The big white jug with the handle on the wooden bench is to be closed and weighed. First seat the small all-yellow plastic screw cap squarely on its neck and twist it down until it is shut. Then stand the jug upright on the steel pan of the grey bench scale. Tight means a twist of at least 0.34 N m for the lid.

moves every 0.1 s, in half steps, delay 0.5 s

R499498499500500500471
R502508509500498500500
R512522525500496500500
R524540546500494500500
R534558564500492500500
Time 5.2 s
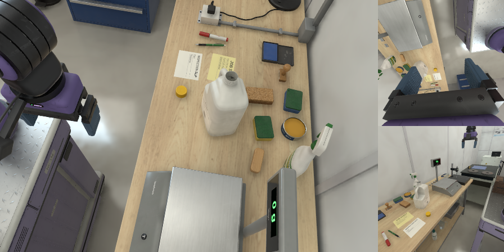C563 R453615311501600500401501515094e361571357

R541566574500490500500
R542568575500490500500
R539566572501492499500
R539568575501492499500
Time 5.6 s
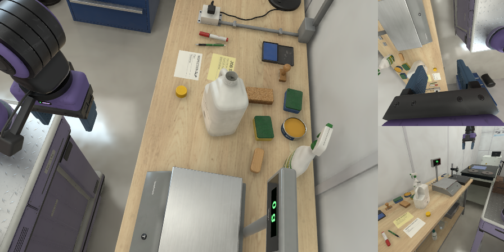C563 R455617313500600500401501514065e361571357

R541568577500490500500
R539566575500490500500
R541566574501490499500
R542566575501490499500
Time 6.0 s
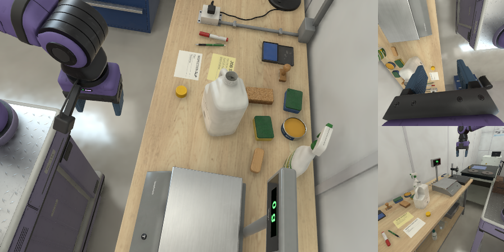C563 R464633330500600500400500506065e365572358

R541568574500490500500e552516501
R539568575500492500500e555520501
R539568575500492497500
R539566575500490497500
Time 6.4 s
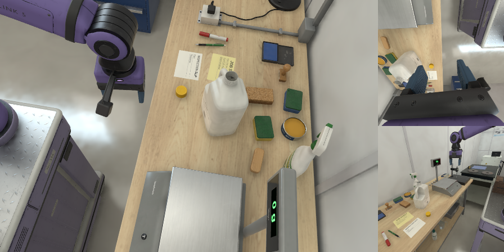C563 R474648347500600500400500500065e372573359

R541566574500490500500
R541566574500490500500
R541566574501490499500
R539566575501490499500
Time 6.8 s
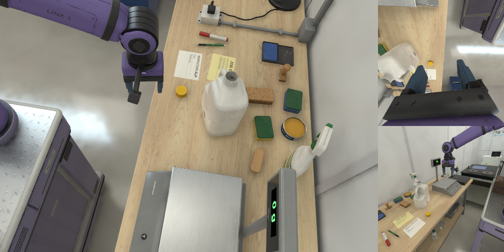C563 R483663364500600500400500493065e384577360

R538566574500492500500
R541568577500492500500
R539566572501490499500
R539570572501490499500
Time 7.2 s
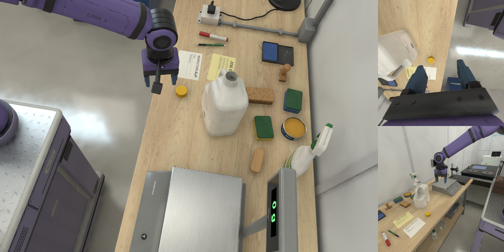C563 R492678380500600500401500485065e398583363

R537572570500490497500
R534576567499490499500
R533582559500490500500
R530588554501492499500
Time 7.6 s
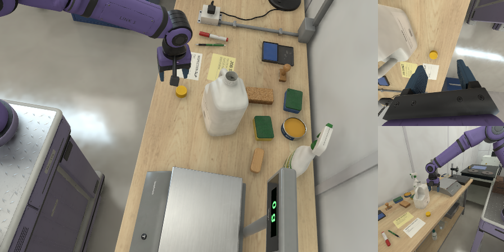C563 R502693397499600500402499478065e413592369

R522588542501492499500
R514582528501492499500e542558516
R507566510e531544507
R500552503e522532504
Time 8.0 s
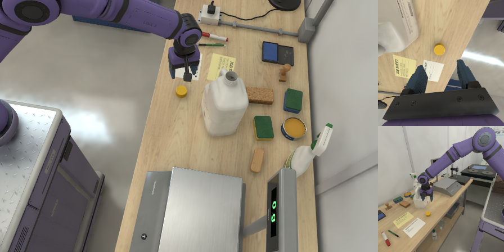C563 R510710412500600499404500471065e426605378

R497532500
hold
hold
hold
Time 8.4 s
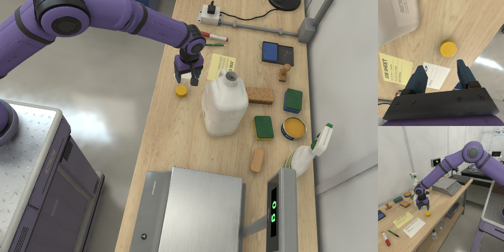C563 R515729421500600500406500466065e437619384

hold
hold
R497494497
hold
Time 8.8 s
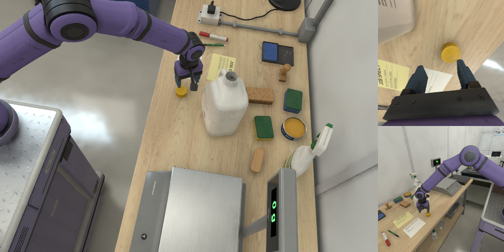C563 R515735421500600500406500466065e440623384

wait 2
R482510487
R471526475
R473542476
R481550485
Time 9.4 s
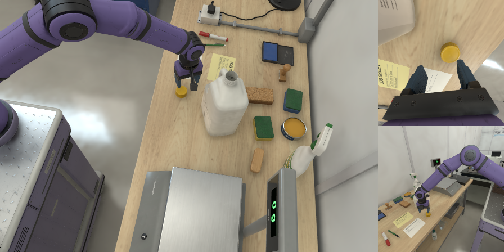C563 R515735421500600500406500466065e440623384

R489544491
R495530494
R496512498
hold
R499496499
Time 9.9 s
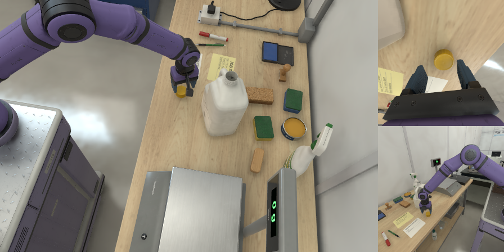C563 R511740417500600500406500466065e440623383

hold
R499498499499500501469
hold
hold
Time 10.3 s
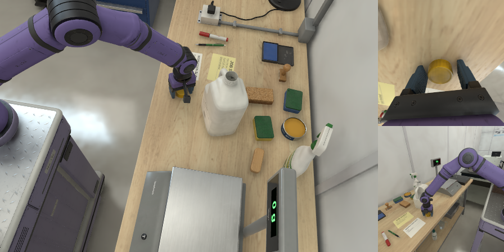C563 R510748416500600500406500466065e442626383

hold
hold
hold
R499474499
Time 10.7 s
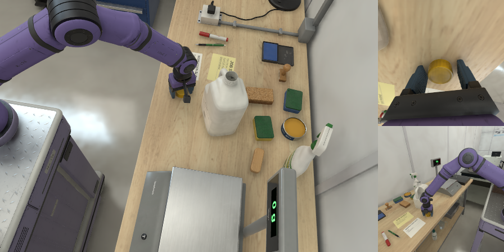C563 R510748416500600500406500466062e442626383

R500446497
R506416495501498499500
R512398492500496500500
R518390487500494500500
R522388485500494500500
R525390483500494500500
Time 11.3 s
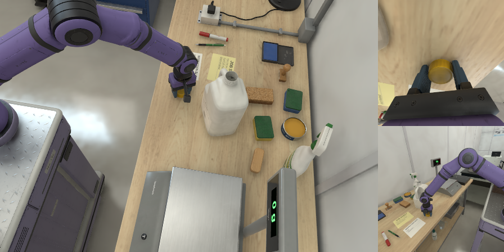C563 R510746416499600500406499466047e441625383

R525390485500492500500
R523392484500492500500
R525392483500494500500
R531394480500494500500
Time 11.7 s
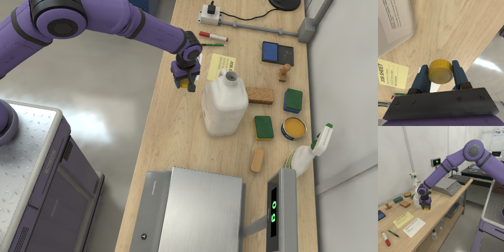C563 R512726415500600500407500463047e435616380

R536396477500494500500
R544402471500492500500
R551412467500492500500
R564426460500494500500
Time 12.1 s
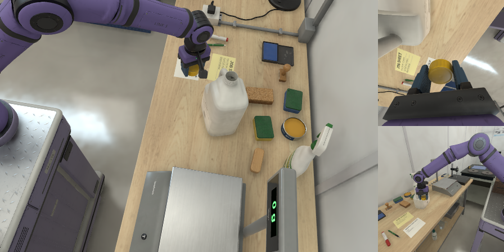C563 R518703412500600500409500458047e430609376

R575442458500494500500
R577464457500494500500
R568484459500494500500
R549494468499494499500
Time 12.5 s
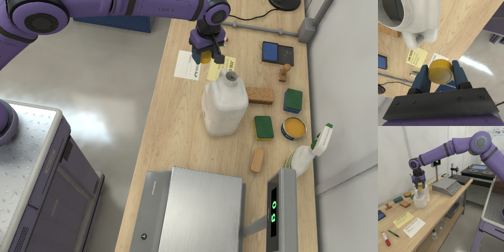C563 R525683408500600499411500454047e430609374

R532500479499496499500
R523500484
R510504491500498500500
hold
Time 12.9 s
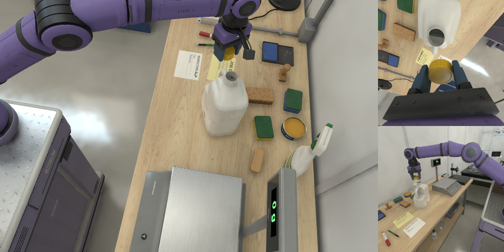C563 R540668400500600500414499449047e441623374

R494498497
hold
R497500497
R495508491
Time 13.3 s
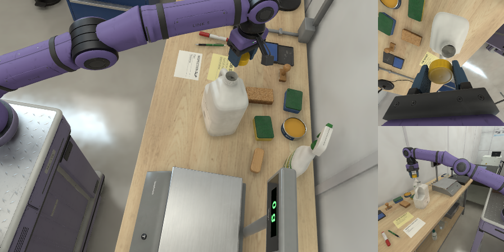C563 R550666394500600499416500446047e452645379

R488518487
R479520484
R478528485501502499500
R478532485
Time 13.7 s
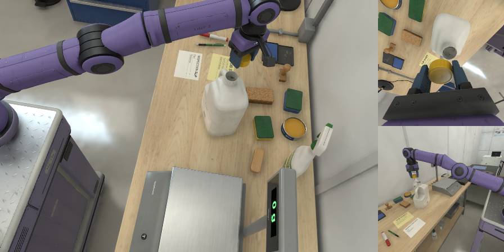C563 R551667393500600499416500446047e453648379

R484532488
R490530493
R495524494
R496520496
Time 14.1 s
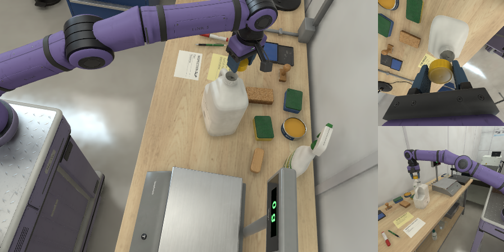C563 R550671391500600499416499446047e448635374

R496520498
R496522498
R497532500
R497538500500500503500e509514492
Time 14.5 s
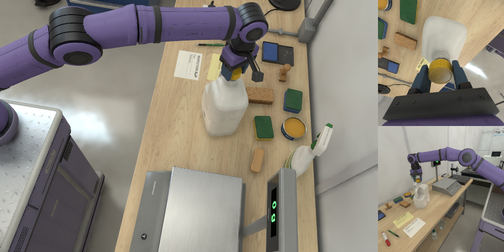C563 R547678389500600500416500446047e444628370

R497526497
R497534494
R497534494
R499532496
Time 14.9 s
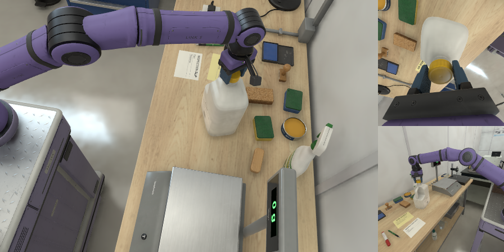C563 R546681389501600500415501447047e444627369

hold
hold
R497522494500516503500
R497514494500538503500
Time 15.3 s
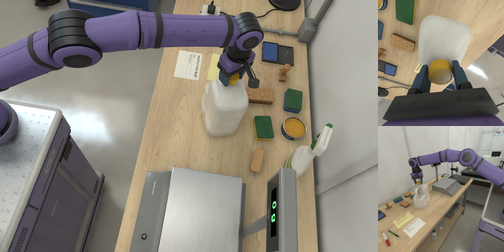C563 R546685390501600500415501447047e444628368

R497512494500570503500
R497512494499596501500
R497512494499610501500
R497512494500612503500
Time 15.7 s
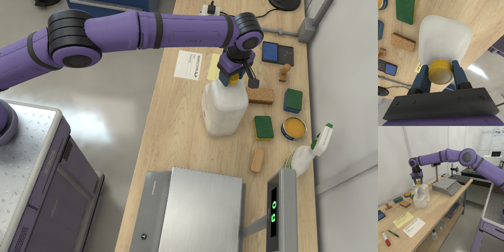C563 R546685390501600500415501447047e444628368

R495512494500612503500
R495512494500612500500
R495510494501612501500
R493510495501612501500
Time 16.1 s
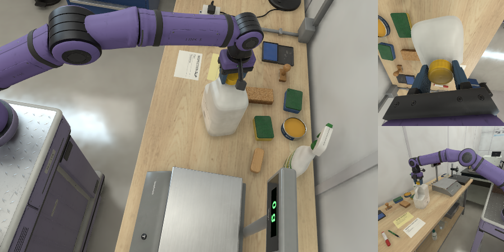C563 R547685390501600500400501492047e444627371

R494510497500612503500
R494510497501614501500
R493510498500612500500
R493510498500612500500
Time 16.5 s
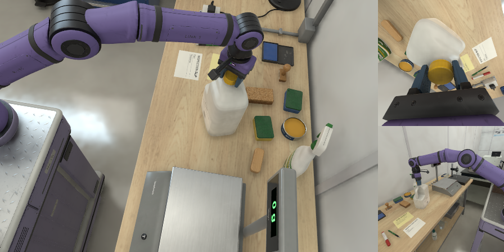C563 R547685389501600500427501568047e443627375

R494510500500612500500
R496510501499612501500
R494508503500612500500
R494508503500612500500
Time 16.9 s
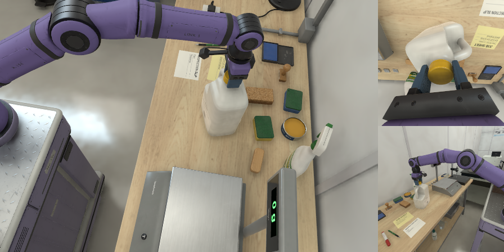C563 R547685389501600500502500600047e443628379

R494508503499612499500
R496508504499612499500
R496508504497608500500
R496506504497604500500
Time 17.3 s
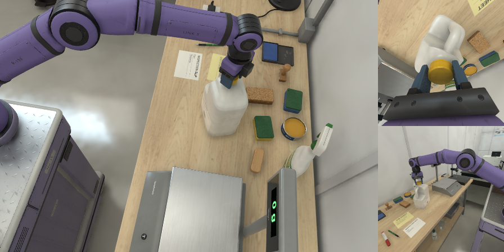C563 R547685388500600500575500566047e443628383

R498506504499590499500
R498506504499576499500
R498506504497560500500
R500506503497546500500
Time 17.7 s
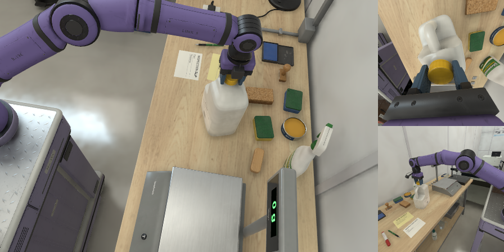C563 R547686388500600500600500499047e443629387

R500506503499528499500
hold
hold
R497502500497504500518
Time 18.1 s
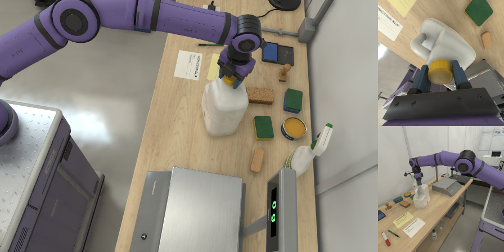C563 R546686388500600501571501429047e443630391

R497500500
R497494500
R497486500501502499500
R497476500
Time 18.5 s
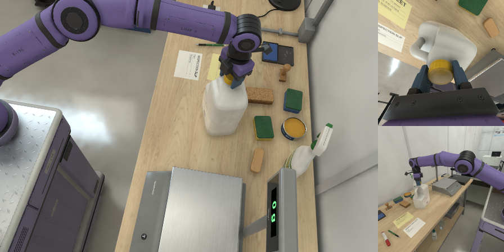C563 R546686389500600501556501417047e443631392

R496462498499498501500
R489446502494486508500
R480440510488472516500
R464448523479456522500
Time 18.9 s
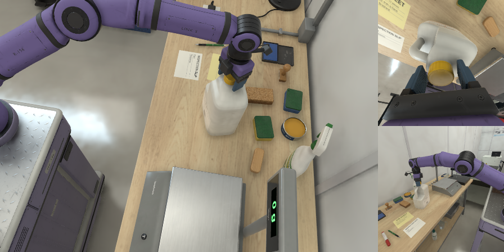C563 R546686389500600499555500416065e443631392

R449464533472446526500
R443480541468442527500
R445490540465444524500
R444492543462442518500
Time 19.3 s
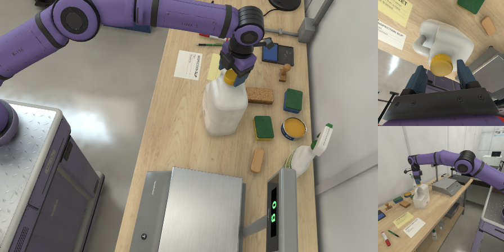C563 R546679389497600498558500418065e443631391

R446490542460442512500e431456582
R447492543457442510500
R450498540459442505500
R457514539457440501500
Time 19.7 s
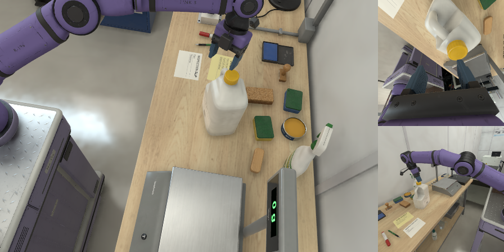C563 R537671396485596476584499445065e441631399

R469532528458440495500
R485550516459442491500
R497558506461442487500
R506564500463442483500
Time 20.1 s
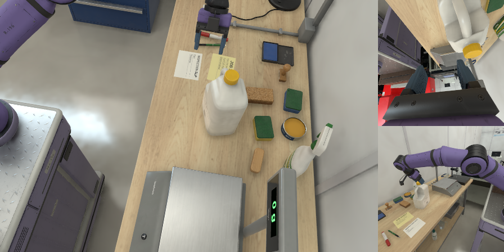C563 R526670405493583444599498485065e427623416

R507564502463442480500
R507558502468446477500e451566589
R507550502477452478500e457584586
R507542499482460481500e461602585
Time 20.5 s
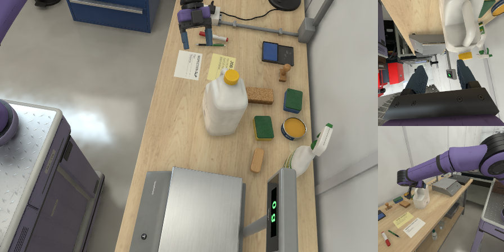C563 R520676411519564426597498524065e410617432

R507526499486472485500e470598568
R507514499491482490500e481584550
R510508496495486491500
R510508496496486493500
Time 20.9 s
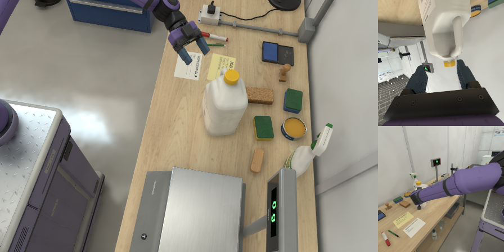C563 R522690412557538427579498561065e399626449

R509508495495486491500
R507506496495486491500
R507508496495488491500
R509508495495488491500
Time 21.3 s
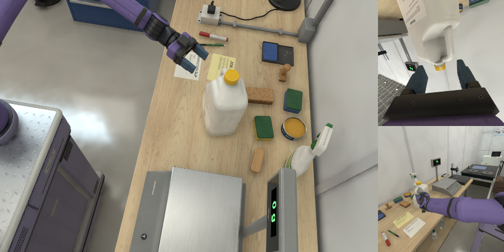C563 R524698412579521442560498580065e393646464

R511506498495486491500
R516504499495484491500
R520502495496484490500e516654464
R521502494495484488500e520630457
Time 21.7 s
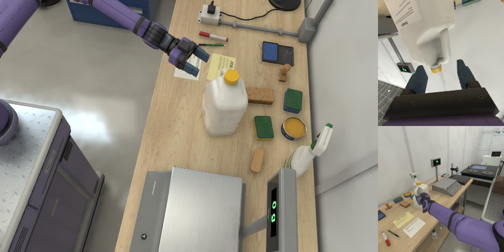C563 R527700412585514450551498586065e390669472

R520502495496484490500e520602457
R519502494497490494500e520554471
R514500492e516512488
R507498493
